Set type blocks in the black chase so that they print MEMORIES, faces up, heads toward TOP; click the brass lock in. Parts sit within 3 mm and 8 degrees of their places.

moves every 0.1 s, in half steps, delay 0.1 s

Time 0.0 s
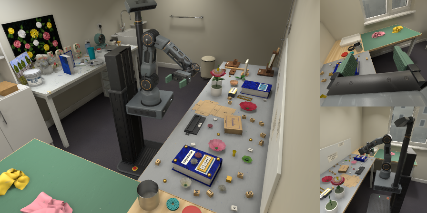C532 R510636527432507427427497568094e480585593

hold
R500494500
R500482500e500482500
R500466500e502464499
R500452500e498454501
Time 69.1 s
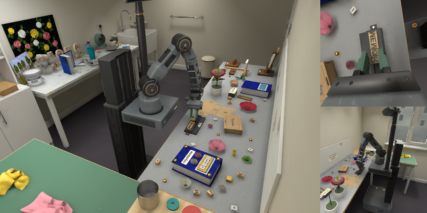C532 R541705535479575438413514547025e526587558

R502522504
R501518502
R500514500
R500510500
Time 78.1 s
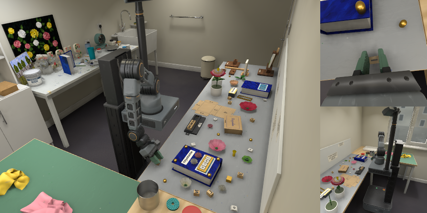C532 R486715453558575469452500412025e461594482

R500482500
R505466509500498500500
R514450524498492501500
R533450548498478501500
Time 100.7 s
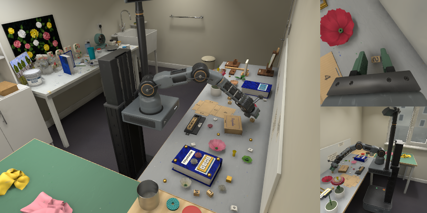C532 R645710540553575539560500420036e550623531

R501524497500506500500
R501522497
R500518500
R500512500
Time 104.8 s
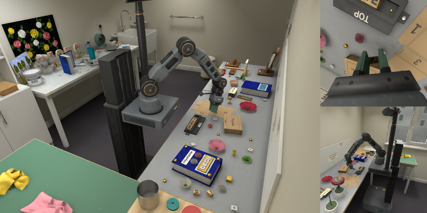C532 R574701545479594473481523595025e530590550

R431498501481430532500
R425500502481432534500
R423506503481440534500
R430514504484454531500
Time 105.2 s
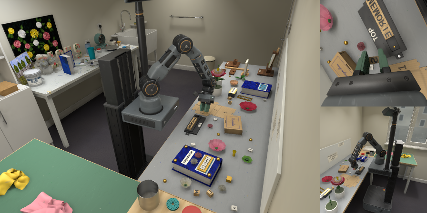C532 R560701545478583449430524568025e526588558

R447518502489472523500
R470518502496488513500
R485512501498498505500
R496506500
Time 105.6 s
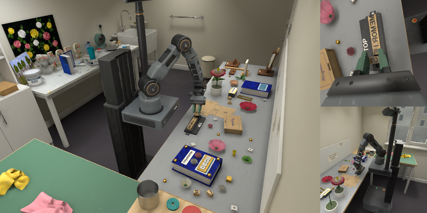C532 R548704546479575437413514547025e526589564

R500502500500500500500
hold
hold
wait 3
R501506502
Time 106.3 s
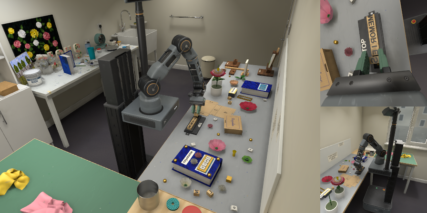C532 R548705546478575437413514547025e526590564

R501516502
R501520502
R500520500
R500514500
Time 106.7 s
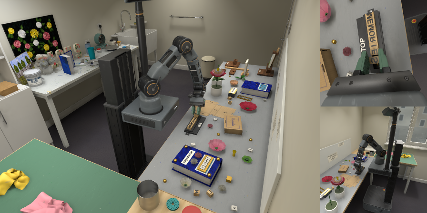C532 R548707547478574437413514547025e528592565

R500510500
R498506501
R496504502501500502500
R500504500506500512500
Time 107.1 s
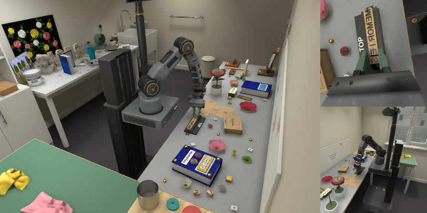C532 R548710547478575437413514547025e529594566

R503506496511500521500
R502508495509500518500
R500508496503500510500
R498506496
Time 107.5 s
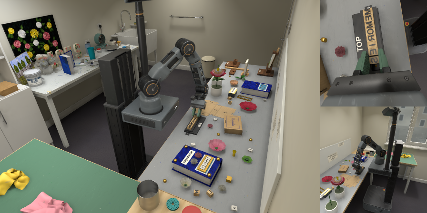C532 R548711546470575441412502547025e532595564

R498504496
R498502496
hold
hold
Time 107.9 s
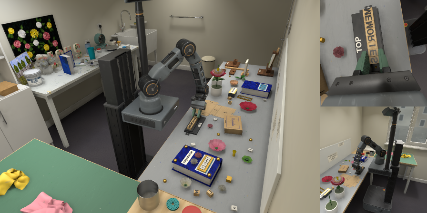C532 R548712546469575441412500547025e532596564

R499502498500500500511
hold
hold
hold
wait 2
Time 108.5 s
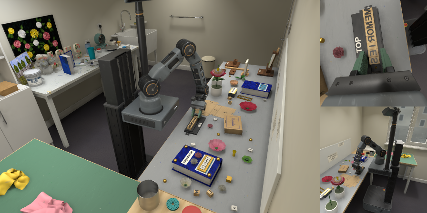C532 R548712546469575442412500547036e533596564

R500498500
R500488500
R500474500501502497500
R502448495503508489500
R504426487505516479500
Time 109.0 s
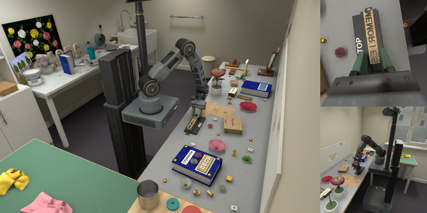C532 R548709546469575442412501548036e531594563

R506424463503536471500
R509440439502556468500
R512468427498568470500
R510490423495572473500
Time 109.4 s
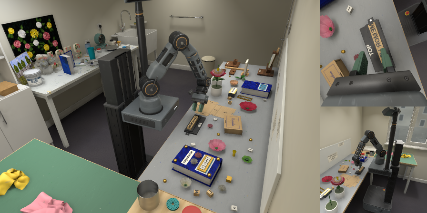C532 R549695538471582451429515568036e521581553

R510500427494574476500
R513500433493574477500
R510502436492572475500
R510502436490574476500
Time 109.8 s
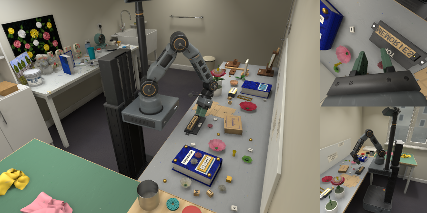C532 R551694523464587465479528593036e521581541

R509500439488574477500
R510500441488574477500
R509500444489574479500
R511500443489574479500
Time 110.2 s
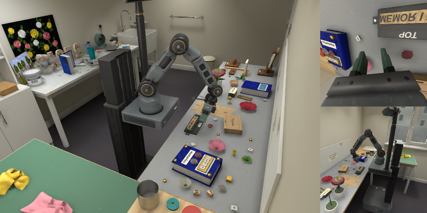C532 R553694510464591478536535586036e521581532

R511500443487574480500
R511500443487574480500
R511500443488574481500
R511500443488574481500
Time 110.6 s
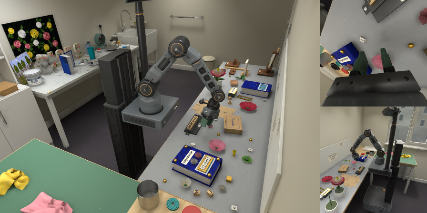C532 R555694498469594489581533550036e520582524

R511502443489576483500
R511500443489576483500
R513500442489576483500
R512500440490576485500
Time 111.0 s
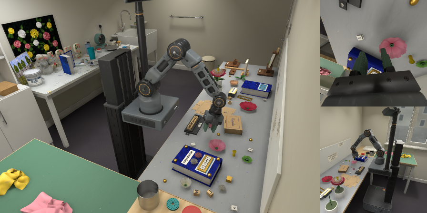C532 R557694485477597496597523495036e518584516

R512500440492576484500
R513500437492576484500
R514500435492576484500
R513500433495576485500
